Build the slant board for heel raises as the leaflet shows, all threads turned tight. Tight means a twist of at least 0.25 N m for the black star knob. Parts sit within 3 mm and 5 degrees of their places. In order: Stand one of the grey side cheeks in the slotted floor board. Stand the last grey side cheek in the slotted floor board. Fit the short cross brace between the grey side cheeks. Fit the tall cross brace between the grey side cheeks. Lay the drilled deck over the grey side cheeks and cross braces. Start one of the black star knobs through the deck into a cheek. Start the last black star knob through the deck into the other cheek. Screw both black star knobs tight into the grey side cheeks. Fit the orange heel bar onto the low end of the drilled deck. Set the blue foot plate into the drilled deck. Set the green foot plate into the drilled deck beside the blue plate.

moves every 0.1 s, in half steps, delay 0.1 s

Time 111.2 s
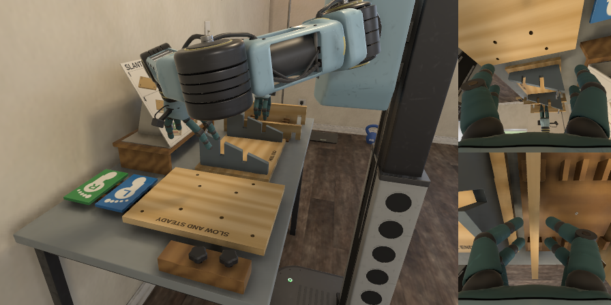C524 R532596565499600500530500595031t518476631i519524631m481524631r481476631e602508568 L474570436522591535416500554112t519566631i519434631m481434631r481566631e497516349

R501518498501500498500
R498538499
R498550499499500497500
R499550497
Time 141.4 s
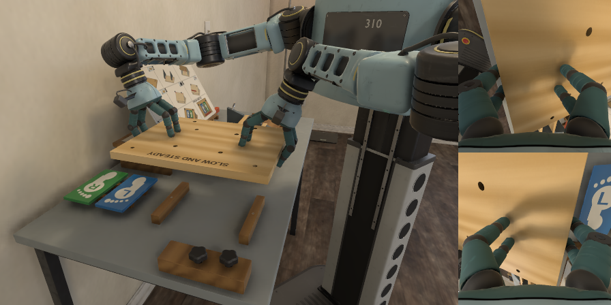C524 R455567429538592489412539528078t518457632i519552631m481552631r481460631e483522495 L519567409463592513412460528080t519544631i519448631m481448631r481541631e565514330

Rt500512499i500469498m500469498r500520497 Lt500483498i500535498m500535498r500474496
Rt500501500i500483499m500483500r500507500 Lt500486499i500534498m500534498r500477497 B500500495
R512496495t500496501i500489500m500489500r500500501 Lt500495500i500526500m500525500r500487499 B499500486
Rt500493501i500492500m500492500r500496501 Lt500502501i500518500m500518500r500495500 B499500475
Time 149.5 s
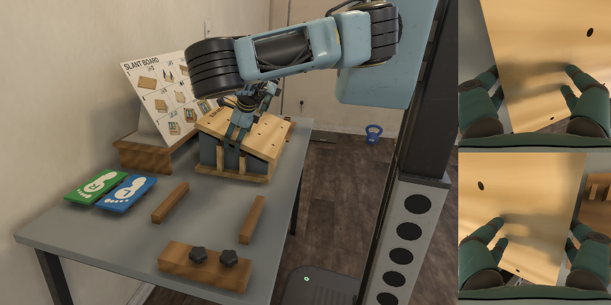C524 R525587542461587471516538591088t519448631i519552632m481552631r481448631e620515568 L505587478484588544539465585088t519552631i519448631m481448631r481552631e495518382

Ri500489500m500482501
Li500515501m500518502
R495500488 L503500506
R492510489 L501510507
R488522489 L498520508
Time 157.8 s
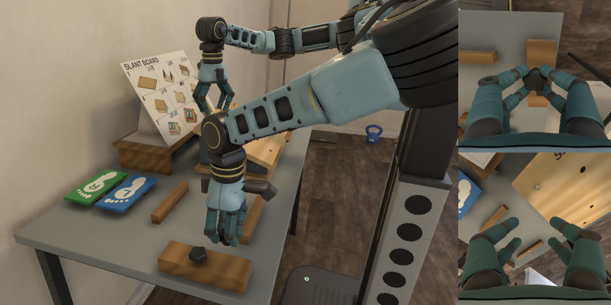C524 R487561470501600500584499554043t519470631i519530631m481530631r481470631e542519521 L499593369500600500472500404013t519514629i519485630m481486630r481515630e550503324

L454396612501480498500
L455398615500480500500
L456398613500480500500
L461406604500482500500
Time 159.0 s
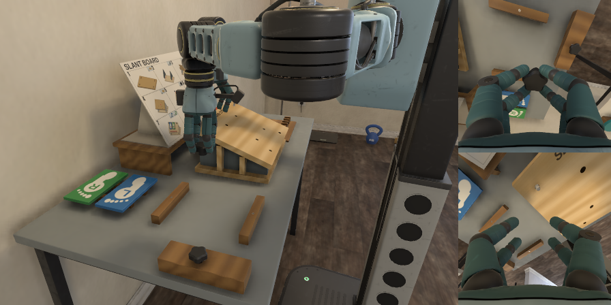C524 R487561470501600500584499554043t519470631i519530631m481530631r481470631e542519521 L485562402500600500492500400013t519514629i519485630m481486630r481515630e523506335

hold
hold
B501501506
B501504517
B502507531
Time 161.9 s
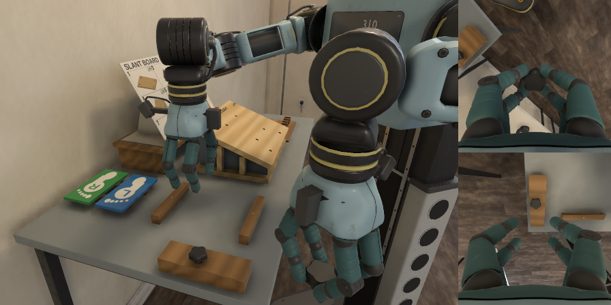C524 R485561365501600500529499596043t519470631i519530631m481530631r481470631e494519441 L528562312500600500558500419013t519514629i519485630m481486630r481515630e600506287

R503530504
R502564505
R503606506
R501634510
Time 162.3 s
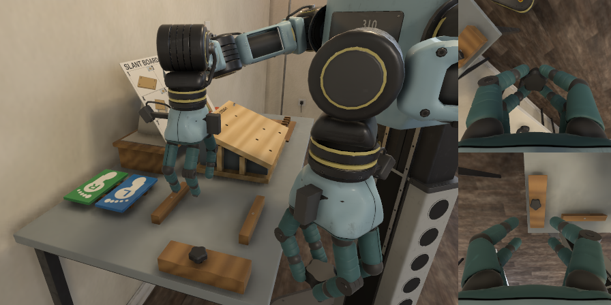C524 R485564366501600500529499596043t519470631i519530631m481530631r481470631e494521441 L528562313500600500558500419013t519514629i519485630m481486630r481515630e600506287

R502648508499502502500
R502646508
R503630506
R502608505
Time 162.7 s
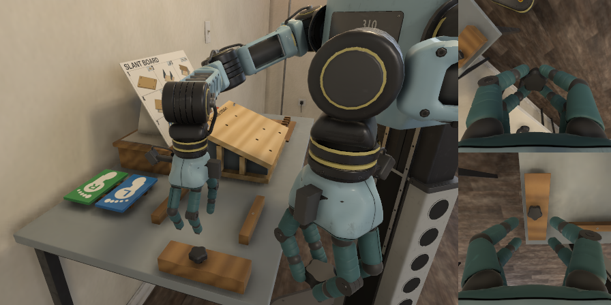C524 R485586366501600501530499595043t519470631i519530631m481530631r481470631e497529442 L528562313500600500558500419013t519514629i519485630m481486630r481515630e600506287

R503570504
R503536504
hold
R501502503
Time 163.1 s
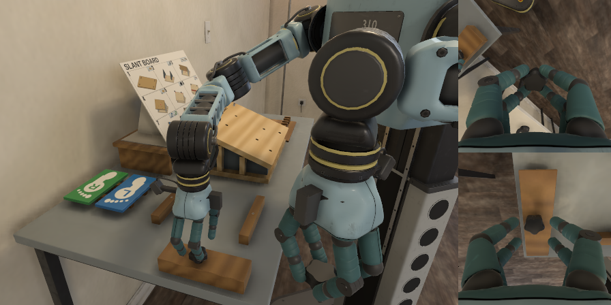C524 R485600367500600501530499595043t519470631i519530631m481530631r481470631e499534441 L528562313500600500558500419013t519514629i519485630m481486630r481515630e600506287

hold
hold
R502510501
R501522503 Lt499489496i501521490m501518492r501478490
R501532503
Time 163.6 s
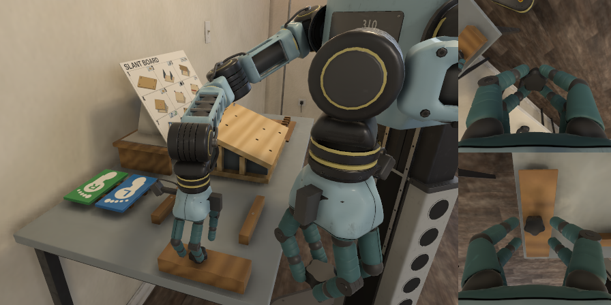C524 R485601367500600500530500595043t519470631i519530631m481530631r481470631e500535441 L528562313500600500558500419013t519514629i519485630m481486630r481515630e600506287

R501532503
R502524501
hold
hold
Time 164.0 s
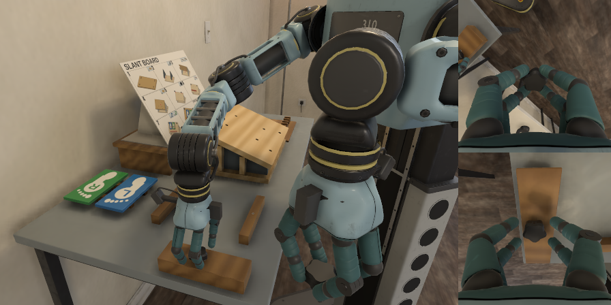C524 R485606367500600500530500595043t519470631i519530631m481530631r481470631e501536440 L528562313500600500558500419013t519514629i519485630m481486630r481515630e600506287

hold
R503498504
hold
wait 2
Rt500511500i500488500m500488500r500512500
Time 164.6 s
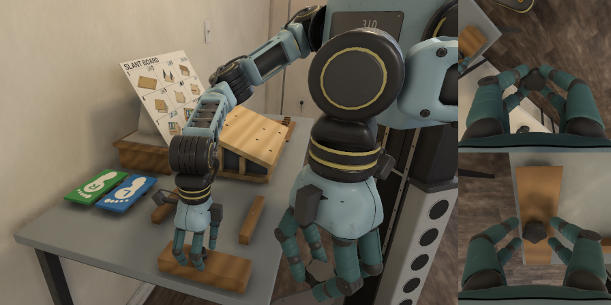C524 R485607367500600500530500595043t519470631i519530631m481530631r481470631e501537440 L528562313500600500558500419013t519514629i519485630m481486630r481515630e600506287

hold
Rt500511500i500488500m500488500r500513500
Rt500501500i500497499m500497499r500504499
Rt500506498i500490497m500490497r500511496
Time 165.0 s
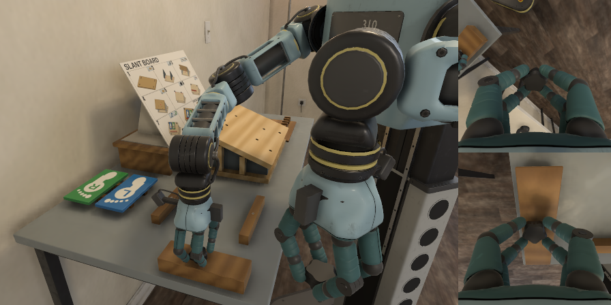C524 R485607367500600500530500595021t519481631i519519631m481519631r481482632e501537440 L528562313500600500558500419013t519514629i519485630m481486630r481515630e600506287

Rt500512496i500482493m500482493r500519492
Rt500516494i500477490m500477490r500524489
Rt500512495
R501482503m500482491
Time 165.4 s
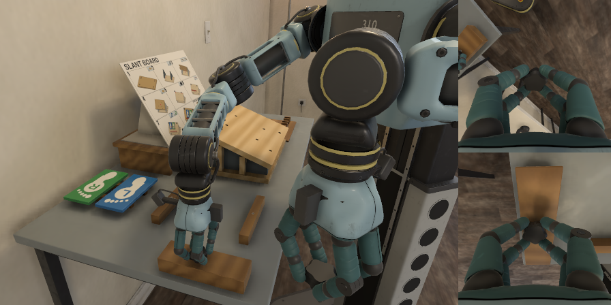C524 R485607367500600500530500595014t519485629i519516630m481513629r481485630e501537440 L528562313500600500558500419013t519514629i519485630m481486630r481515630e600506287

R501452503i500479490m500483492
R501424503500486500500t499510496
R501410503500460500500
R501410503500436500500
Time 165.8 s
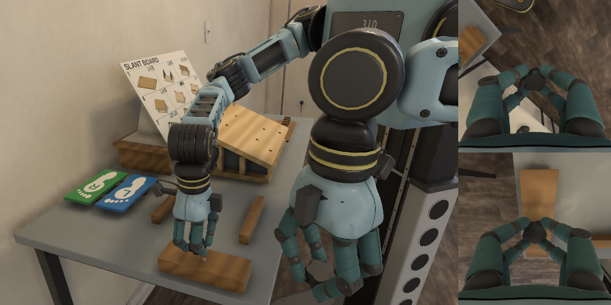C524 R485599367500600500527500596014t519486629i519516630m481513629r481486630e499535442 L528562313500600500558500419013t519514629i519485630m481486630r481515630e600506287

R501416503500420500500
R501422503500412500500e486466501
R502428501500410500500
R502430501500410500500
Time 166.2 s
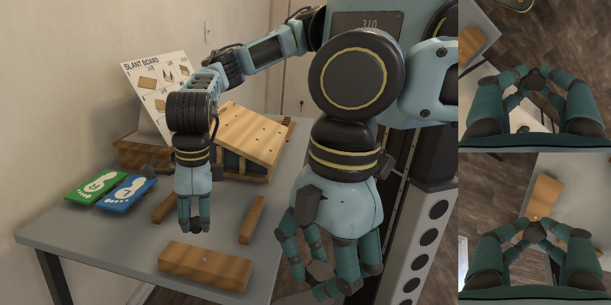C524 R485586367500600500485500599014t519486629i519516630m481513629r481486630e496528443 L528562313500600500558500419013t519514629i519485630m481486630r481515630e600506287

R501430503500410500500
R501428503500410500500
R503428504500410500500
R501428503500410500500
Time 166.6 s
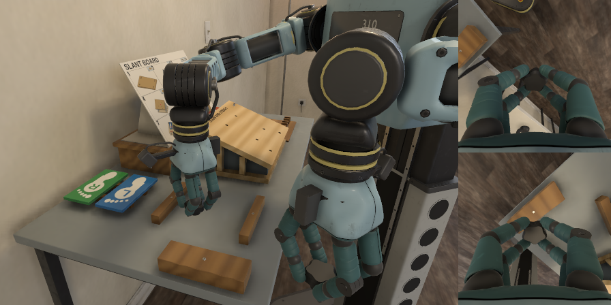C524 R485575367500600500440500580014t519486629i519516630m481513629r481486630e494523443 L528562313500600500558500419013t519514629i519485630m481486630r481515630e600506287

R503428504500410500500
R501434503500416500500
R501442503500426500500
R501458503500446500500
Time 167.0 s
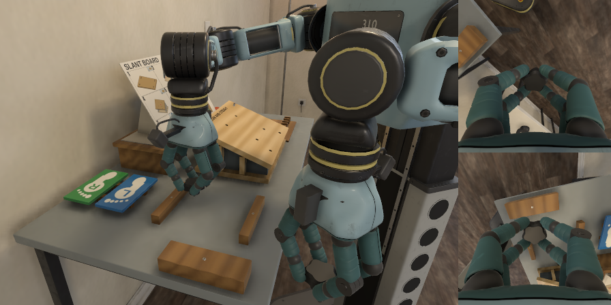C524 R485564367500600500410500543014t519486629i519516630m481513629r481486630e492516443 L528562313500600500558500419013t519514629i519485630m481486630r481515630e600506287

R501474503500468500500 Li501521490m501518492r501479490
hold
Li501521490m501518492r501479490
Li501522490m501518492r501479490
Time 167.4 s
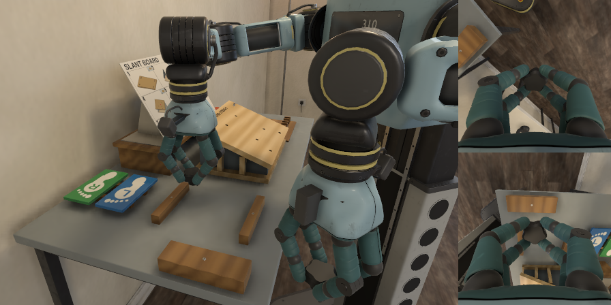C524 R485560367500600500403500525014t519486629i519516630m481513629r481486630e492513443 L528562313500600500558500419013t519514629i519485630m481486630r481515630e600506287

Lt499494498i501515493m501511495r501486494
Li501515493m501511495r501486494
Li501515494m501511496r501485494
Li501515494m501512496r501485494
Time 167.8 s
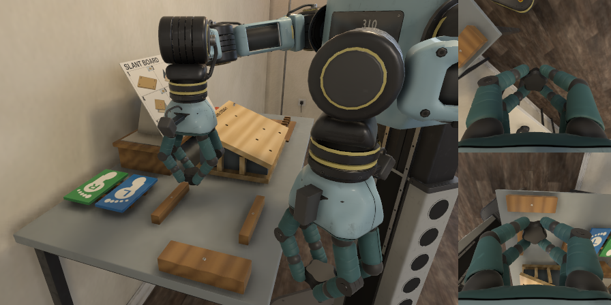C524 R485560367500600500403500525014t519486629i519516630m481513629r481486630e492513443 L528562313500600500558500419014t518515630i519485630m481486630r481516630e600506287

R503500504 Li501515494m501512496r501485494
Li501515494m501512495r501485494
Li501515494m501512495r501485494
Li501515494m501512495r501485494
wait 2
B500498498
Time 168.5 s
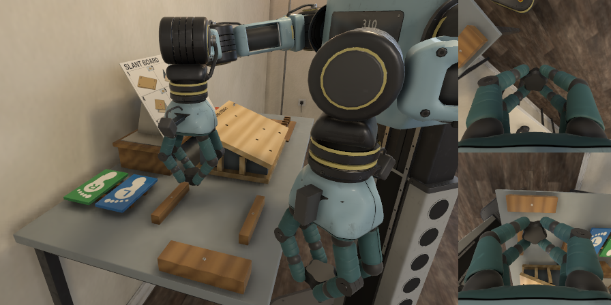C524 R485560367500600500403500525014t519486629i519516630m481513629r481486630e492513443 L528562313500600500558500419014t518515630i519485630m481486630r481515630e600506287

B498491494
Ri501478490m501483492r501521490 B496480487
B494469479
Ri501479490m501484492r501521490 B492459472
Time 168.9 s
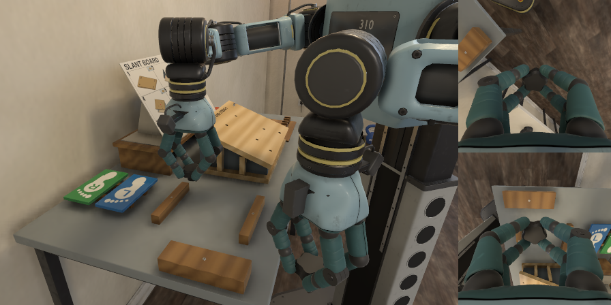C524 R483560373500600501404500528014t519486629i519516630m481513629r481486630e492513449 L525563318500600501557501418014t518515630i519485630m481486630r481515630e597506290

Ri501479490m501484492r501521490 B490451466
Ri501479490m501484493r501521490 B488444461
Ri501478490m501484493r501521490 B487438457
Ri501478490m501484493r501521490 B485434454
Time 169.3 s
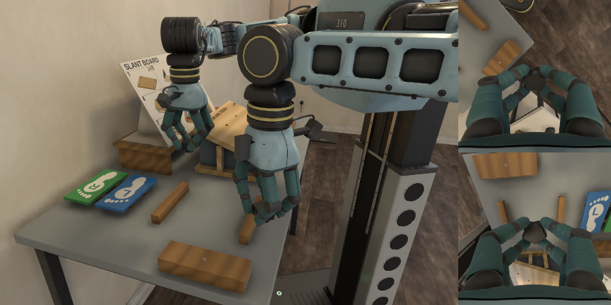C524 R477560407500600500407500537014t519486629i519516630m481513629r481486630e493513477 L513562348500600500548500412014t518515630i519485630m481486630r481515630e583506309

Ri501479490m501483493r501521490 B485431452
Ri501479490m501483493r501521490 B484430452
Ri501479490m501483493r501521490 B485430452
Ri501478489m501483492r501521490 B485433454
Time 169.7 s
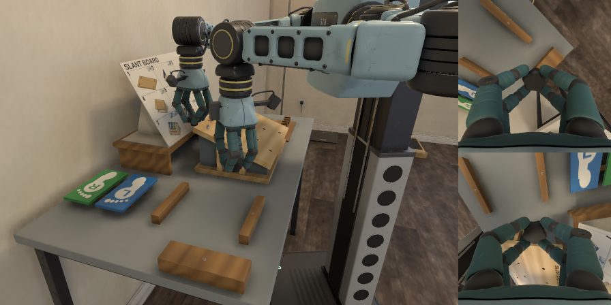C524 R475560451500600500413500549014t519486629i519516630m481513630r481486630e500513518 L502562388500600500535500407014t518515630i519485630m481486630r481515630e567506340

Ri501478489m501483492r501521490 B487438456
Ri501479490m501483492r501521490 B488444461
R504498497i501479490m502484492r501521490 B490450466
Ri502479490m502483492r502521490 B491458472
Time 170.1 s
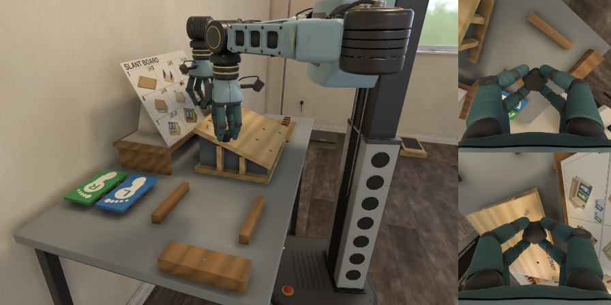C524 R478560491500600500420500559013t519486629i519515630m481513630r481486630e511513555 L497562424500600500524500403014t518515630i519485630m481486630r481515630e556506370

Ri502479490m502483492r502521490 B493468478
Ri502479490m502484492r502521490 B496479485
Ri502479490m502484492r502521490 B498489492
Ri502479490m502484492r502521490
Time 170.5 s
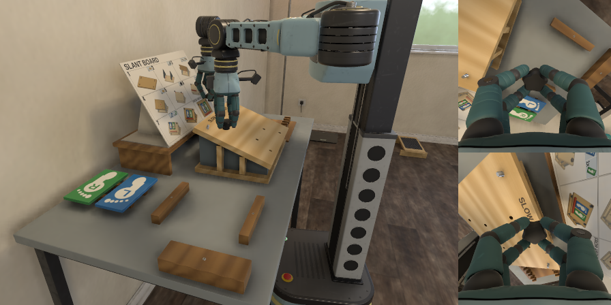C524 R481560510500600500423500564013t519486629i519515630m481513630r481486630e519513574 L497562442500600500518500402014t518515630i519485630m481486630r481515630e551506387

Ri502479490m502484492r502521490
Ri502479490m502484492r502521490
Ri502479490m502484492r502521490
R503498506t499509497i502479490m502484492r502521490
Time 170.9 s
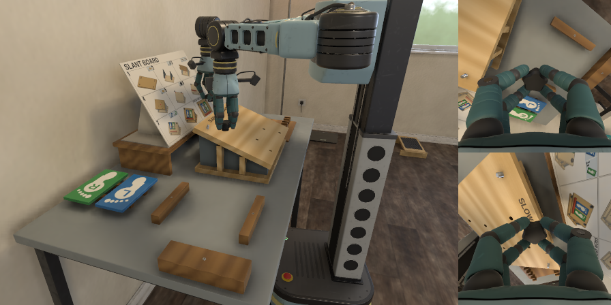C524 R481560509500600500423500564013t519486629i519515630m481513629r481486630e520513575 L496562441500600501518501402014t518515630i519485630m481486630r481515630e551506388

Ri502479490m502484492r502521490
Ri502479490m502484492r502521490
Ri502478489m502484492r502521490
Ri502478490m502484493r502521490
